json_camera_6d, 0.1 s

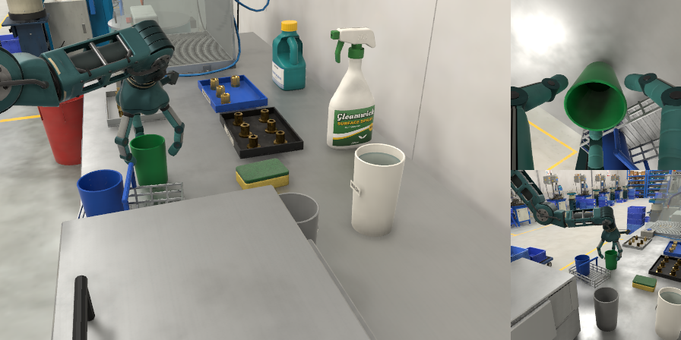R -215 -44 966, -3 84 55, 49 49 -72, 78, tips 0 -47 152, 41 24 153, -41 24 152. Camera 510, -2 -87 -49
{"arm": {"position": [-0.215, -0.044, 0.966], "rotation": [0.869, -0.251, 0.427, 0.495, 0.487, -0.720], "gripper": 0.078, "thumb": [0.000, -0.047, 0.152], "index": [0.041, 0.024, 0.153], "middle": [-0.041, 0.024, 0.152]}}

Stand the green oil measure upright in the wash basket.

{"arm": {"position": [-0.215, -0.044, 0.966], "rotation": [0.869, -0.251, 0.427, 0.495, 0.487, -0.720], "gripper": 0.070, "thumb": [0.000, -0.042, 0.152], "index": [0.037, 0.021, 0.153], "middle": [-0.037, 0.022, 0.152]}}
